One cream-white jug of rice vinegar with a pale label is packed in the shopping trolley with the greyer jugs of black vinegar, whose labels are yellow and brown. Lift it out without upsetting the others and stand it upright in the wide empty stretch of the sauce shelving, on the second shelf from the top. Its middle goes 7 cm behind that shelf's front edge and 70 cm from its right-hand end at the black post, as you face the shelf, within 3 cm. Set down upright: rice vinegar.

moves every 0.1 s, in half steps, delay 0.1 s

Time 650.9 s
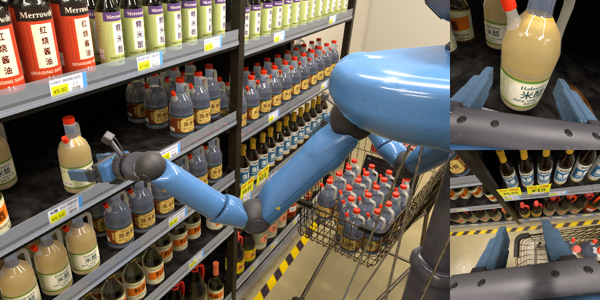C527 R597674627445578532550500587051e663665546 L410636485414526544545501589093e526664469

L569494460
L559494466
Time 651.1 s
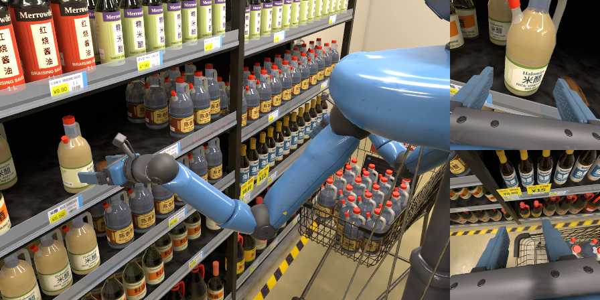C527 R597674627445578532550500587051e663665546 L418636480414526544545501589093e531668467

L546494475
L529498484
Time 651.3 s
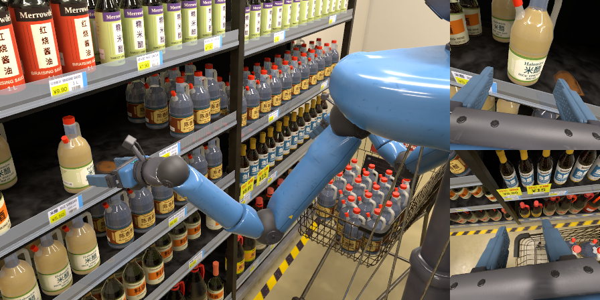C527 R597674627445577532550500587051e663665546 L425635477414526544545500589093e535670465

L513500493
hold
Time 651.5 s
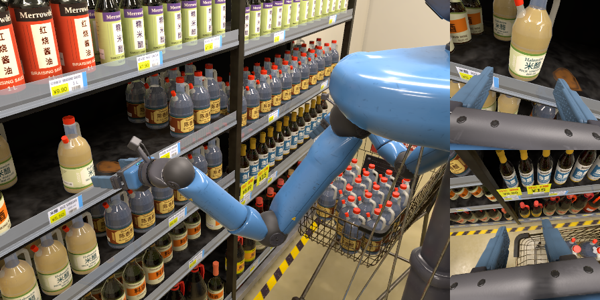C527 R597674627445577532550500587051e663665546 L427635475414526544545500589093e537671465

hold
hold
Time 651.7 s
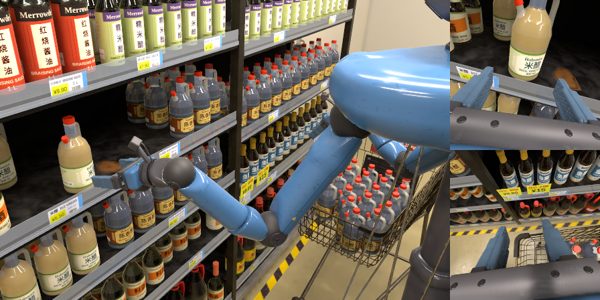C527 R597674627445577532550500587051e663665546 L427635475414526544545500589093e537672465

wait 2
L498500499
hold
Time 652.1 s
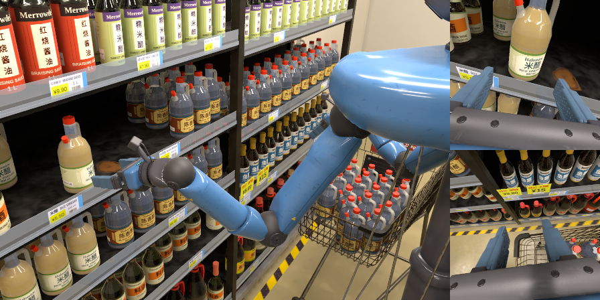C527 R597674627445577532550500587051e663665546 L427635475414526544546500589093e537671465

hold
hold
